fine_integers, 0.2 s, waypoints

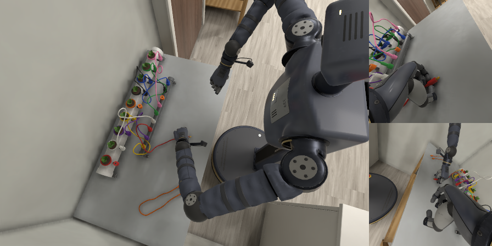R 309 -205 140, 0 0 -100, 35 94 0, 11, tips 18 28 106, 18 66 108, 6 43 74, -10 40 66, -21 39 60. L 457 56 -4, 0 0 -100, -32 95 0, 6, tips 18 -32 107, 18 -62 107, 6 -44 74, -10 -40 66, -22 -39 60. Base. Camera 346 337 1106, 11 -31 -94, -98 -19 -5
30907,-20468,14037,-5504,-30886,-7,1149,1755,2800,10610,1765,6561,10793,623,4336,7392,-1005,4036,6597,-2143,3903,5965,45672,5574,-435,-5045,30986,-19,574,1752,-3177,10652,1794,-6151,10746,622,-4350,7430,-965,-4029,6582,-2151,-3924,5990,0,0,0

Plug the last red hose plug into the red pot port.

30914,-20456,14041,-5503,-30884,-5,1136,1753,2781,10612,1765,6598,10717,615,4337,7385,-1008,4047,6572,-2080,3911,5901,45660,5602,-500,-5041,30988,-5,170,1751,-3396,10654,1789,-5724,10849,603,-4376,7394,-971,-4031,6564,-2130,-3919,5931,0,0,4
